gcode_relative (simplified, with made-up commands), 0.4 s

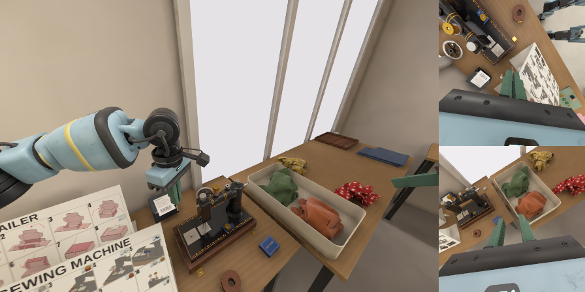R 376 -409 1249, 66 17 -73, 24 -97 -1, 30. L 410 126 1153, -1 0 -100, -94 34 1, 3. Base. Camera 115 1 1465, 89 2 -45, 2 -100 0

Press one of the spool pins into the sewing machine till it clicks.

T2 G91 G1 X44.7 Y-37.4 Z-30.9 A0.0 B-0.3 C-8.1 S0.3
